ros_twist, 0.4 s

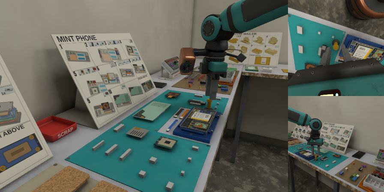R 507 -290 59, 0 0 -100, -49 87 0, 33. Camera 406 419 275, 44 -84 -31, -89 -46 0

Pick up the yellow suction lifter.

twist: {linear: {x: 0.002, y: -0.003, z: -0.074}, angular: {x: 0.00, y: 0.00, z: 0.00}}
gripper: {position: 0.033}
